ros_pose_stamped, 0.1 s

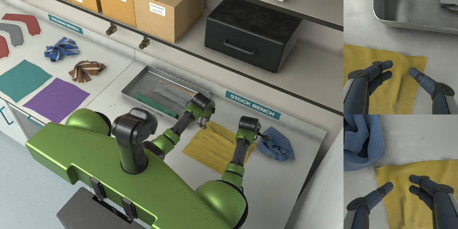R 710 -110 65, 1 0 -100, -100 3 -1, 29, tips 0 -23 145, 12 24 147, -12 23 146. L 712 130 65, 0 0 -100, 100 2 0, 30, tips 0 24 146, 12 -23 146, -12 -24 147. Base. Camera -278 -325 1437, 53 36 -77, 55 -84 -1
right_pose: {position: {x: 0.7099, y: -0.1102, z: 0.0647}, orientation: {x: -0.695, y: 0.719, z: -0.002, w: 0.003}}
right_gripper: {position: 0.0294}
right_thumb: {thumb_x: 0.0000, thumb_y: -0.0230, thumb_z: 0.1448}
right_index: {index_x: 0.0115, index_y: 0.0239, index_z: 0.1465}
right_middle: {middle_x: -0.0115, middle_y: 0.0230, middle_z: 0.1464}
left_pose: {position: {x: 0.7122, y: 0.1299, z: 0.0647}, orientation: {x: 0.699, y: 0.715, z: 0.002, w: 0.001}}
left_gripper: {position: 0.0304}
left_thumb: {thumb_x: 0.0000, thumb_y: 0.0240, thumb_z: 0.1456}
left_index: {index_x: 0.0115, index_y: -0.0234, index_z: 0.1464}
left_middle: {middle_x: -0.0115, middle_y: -0.0236, middle_z: 0.1468}
base: {forward: 0.0000, left: 0.0000, turn_left: 0.000}

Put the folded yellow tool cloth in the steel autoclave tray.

right_pose: {position: {x: 0.7048, y: -0.1133, z: 0.0638}, orientation: {x: -0.695, y: 0.719, z: -0.002, w: 0.002}}
right_gripper: {position: 0.0323}
right_thumb: {thumb_x: 0.0000, thumb_y: -0.0246, thumb_z: 0.1454}
right_index: {index_x: 0.0115, index_y: 0.0243, index_z: 0.1469}
right_middle: {middle_x: -0.0115, middle_y: 0.0236, middle_z: 0.1468}
left_pose: {position: {x: 0.7062, y: 0.1308, z: 0.0638}, orientation: {x: 0.702, y: 0.712, z: 0.001, w: 0.000}}
left_gripper: {position: 0.0314}
left_thumb: {thumb_x: 0.0000, thumb_y: 0.0247, thumb_z: 0.1458}
left_index: {index_x: 0.0115, index_y: -0.0238, index_z: 0.1471}
left_middle: {middle_x: -0.0115, middle_y: -0.0239, middle_z: 0.1470}
base: {forward: 0.0000, left: 0.0001, turn_left: 0.000}
